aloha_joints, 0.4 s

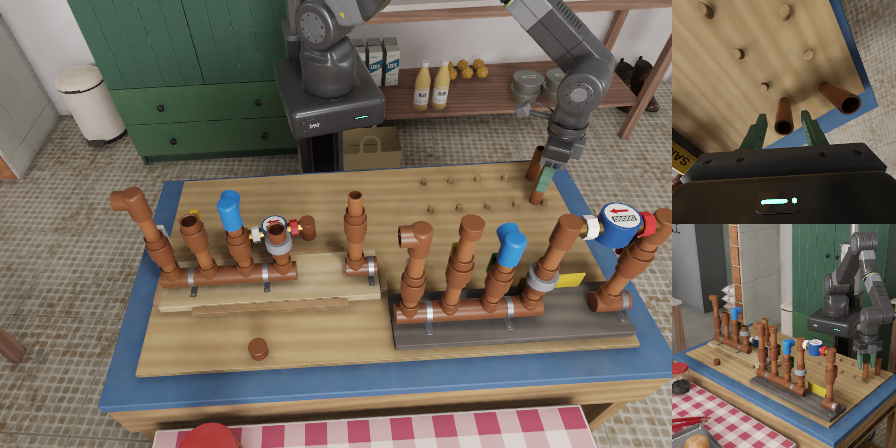R joints -42 57 67 0 57 -7, 557 355 84, 0 0 -100, -75 66 0, 49. Torso joints 528. Base. Camera 1144 -236 763, -65 14 -75, 25 97 -3
[-0.727, 0.986, 1.162, -0.003, 0.993, -0.118, 0.44, 0.528, 0.000, 0.000, 0.000]

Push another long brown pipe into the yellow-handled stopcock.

[-0.727, 0.994, 1.165, -0.004, 0.981, -0.118, 0.44, 0.528, 0.000, 0.000, 0.000]
